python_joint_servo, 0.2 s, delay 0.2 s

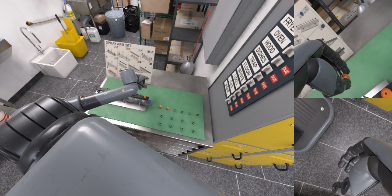R joints -37 12 -8 78 11 -55 -5, 14 -337 701, -78 0 -62, 62 1 -78, 32, tips 17 23 124, 26 71 125, 6 71 124, -15 71 121. L joints -6 53 -24 120 13 -63 55, 494 311 1029, 0 0 -100, -98 -19 0, 7, tips 17 -35 123, 25 -59 125, 6 -58 124, -14 -43 56. Torso joints 877. Base. Head 31 57. Camera 110 36 1618, 46 27 -84, 51 -86 0
right.servo_j([-0.654, 0.214, -0.147, 1.361, 0.194, -0.961, -0.090])
right.gripper.move(0.032)
right.move_thumb(0.017, 0.023, 0.124)
right.move_index(0.026, 0.071, 0.125)
right.move_middle(0.006, 0.071, 0.124)
right.move_ring(-0.015, 0.071, 0.121)
left.servo_j([-0.108, 0.922, -0.417, 2.098, 0.235, -1.101, 0.960])
left.gripper.move(0.007)
left.move_thumb(0.017, -0.035, 0.123)
left.move_index(0.025, -0.059, 0.125)
left.move_middle(0.006, -0.058, 0.124)
left.move_ring(-0.014, -0.043, 0.056)
torso.move(0.877)
base.move(0.000, 0.000, 0.000)
head.move(0.533, 1.001)

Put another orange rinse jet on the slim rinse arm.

right.gripper.move(0.031)
right.move_index(0.026, 0.071, 0.124)
right.move_middle(0.006, 0.070, 0.125)
left.servo_j([-0.457, 1.067, -0.097, 2.251, 0.365, -1.010, 0.928])
left.gripper.move(0.000)
left.move_thumb(0.019, -0.050, 0.117)
left.move_index(0.024, -0.050, 0.122)
left.move_middle(0.006, -0.052, 0.121)
left.move_ring(-0.013, -0.042, 0.056)
